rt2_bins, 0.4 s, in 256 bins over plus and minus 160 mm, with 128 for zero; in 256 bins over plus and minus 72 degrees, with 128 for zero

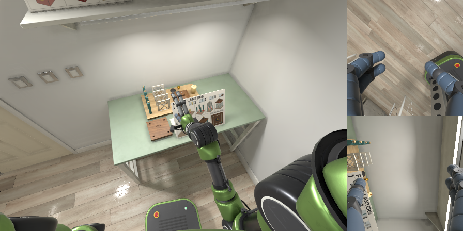R 529 -100 488, 96 25 -7, 7 2 100, 126, tips 0 -75 146, 12 74 147, -12 74 147. L 114 617 163, -18 20 -96, 64 -71 -27, 63, tips 0 41 145, 12 -40 147, -12 -40 147. Base. Head -10 55. Camera 102 -11 1030, 57 -10 -82, -17 -98 0

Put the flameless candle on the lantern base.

0 126 128 129 128 128 128 0 128 128 128 128 128 128 128 128 128 127 128 128 128 128 128 126 128 128 128 128 128 128 128 128 128 146 110 126 128 128
